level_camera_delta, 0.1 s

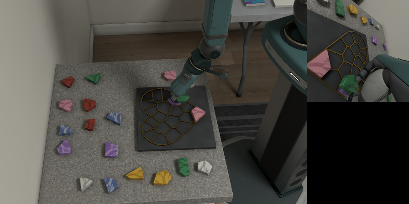R 92 1000 864, -5 92 38, -76 21 -61, 17, tips 15 25 124, 15 67 125, 6 45 62. Base. Camera 1063, 0 77 64, 100 0 0

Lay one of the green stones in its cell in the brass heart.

R521506482500495495485t500508498i501490498m500500500 B500500500
